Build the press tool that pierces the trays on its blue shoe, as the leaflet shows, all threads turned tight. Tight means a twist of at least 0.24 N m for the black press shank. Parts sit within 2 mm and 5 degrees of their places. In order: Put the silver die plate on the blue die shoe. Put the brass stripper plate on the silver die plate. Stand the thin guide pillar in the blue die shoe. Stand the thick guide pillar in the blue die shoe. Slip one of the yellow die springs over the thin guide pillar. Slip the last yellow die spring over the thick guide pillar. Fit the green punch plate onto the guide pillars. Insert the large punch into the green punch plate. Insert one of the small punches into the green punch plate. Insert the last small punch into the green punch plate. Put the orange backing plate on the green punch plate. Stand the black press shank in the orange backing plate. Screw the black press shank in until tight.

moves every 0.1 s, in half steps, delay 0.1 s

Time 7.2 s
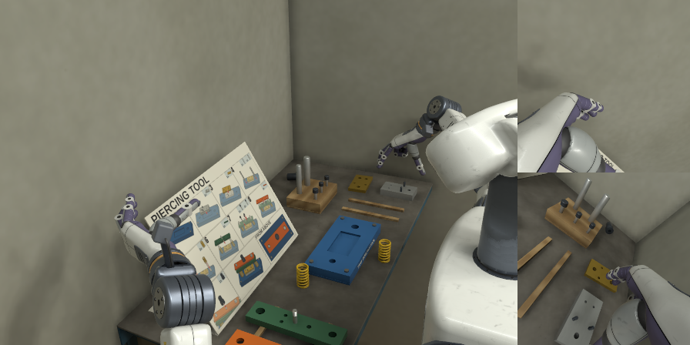C527 R600687603500600500414500551096t514483621i522614620m504615624r490541567l479539561e631650515 L452609443522487597597498477096t515512623i521394624m504394625r487393622l472396602e474680339

R500576504
R501556503
R500536500
R500516500
hold
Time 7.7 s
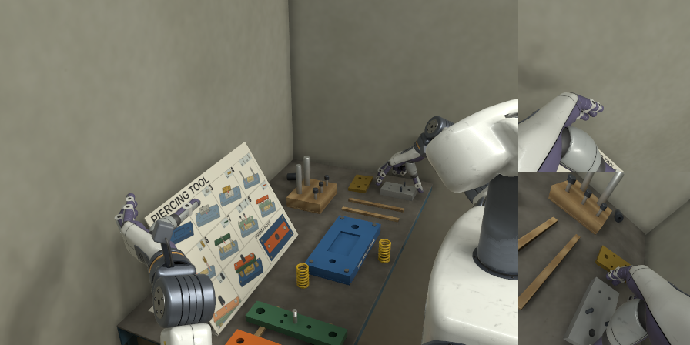C527 R600697603500600500414500551096t514483621i522614620m504615624r490541567l479539561e629655514 L452609443522487597597498477096t515512623i521394624m504394625r487393622l472396602e474680339

R500500500
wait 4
R500502500
R500506500
R500510500
R500512500
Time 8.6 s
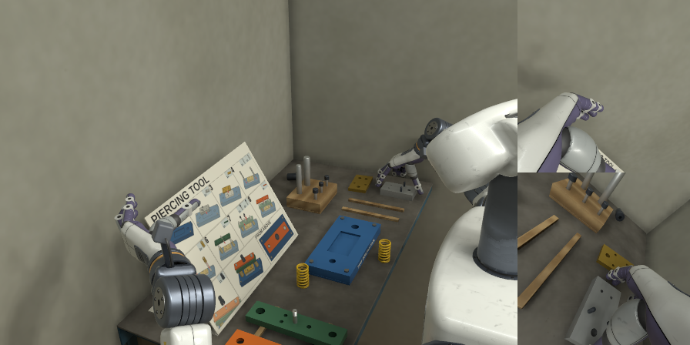C527 R600698603500600500414500551096t514483621i522614620m504615624r490541567l479539561e629656514 L452609443522487597597498477096t515512623i521394624m504394625r487393622l472396602e474680339

R500512500
R500512500
R500510500
R500510500
R500500500
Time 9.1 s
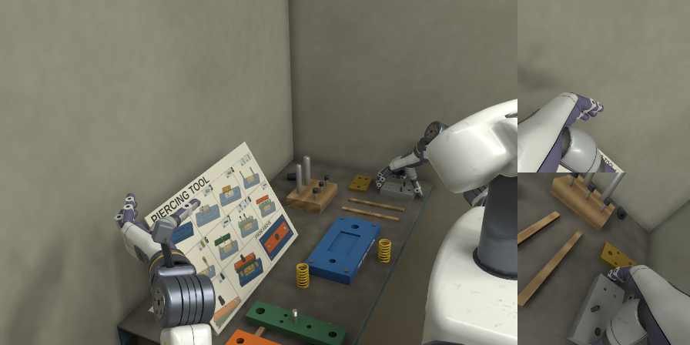C527 R600700604500600500414500551096t514483621i522614620m504615624r490541567l479539561e628657514 L452609443522487597597498477096t515512623i521394624m504394625r487393622l472396602e474680339

Rm499499500
hold
Rm500499500
hold
Rm501500500
R500498500
R500492500
R500490500
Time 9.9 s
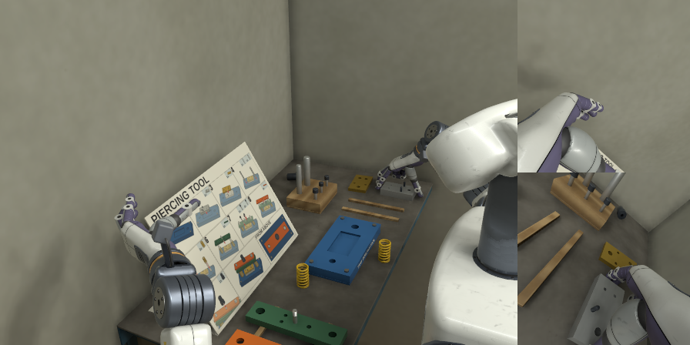C527 R600700603500600500414500551096t514483621i522614620m504615624r490541567l479539561e628656514 L452609443522487597597498477096t515512623i521394624m504394625r487393622l472396602e474680339

R500492500
hold
hold
hold
Rt501509503i501482505m502487501r500500499l500500499
hold
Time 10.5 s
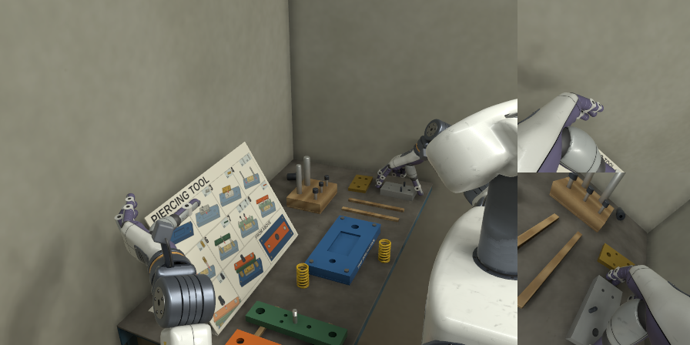C527 R600699604500600500414500551096t514483621i522614621m505614624r490541567l479539561e629656514 L452609443522487597597498477096t515512623i521394624m504394625r487393622l472396602e474680339

Rt501509503i501485504
Rt500504501i501496501m500499500
Rt500514504i500491502m500495501r500500499l500501499
Rt501528505i499484503m500488501r500500497l501500497
Rt502540504i499477503m500482501l501500497
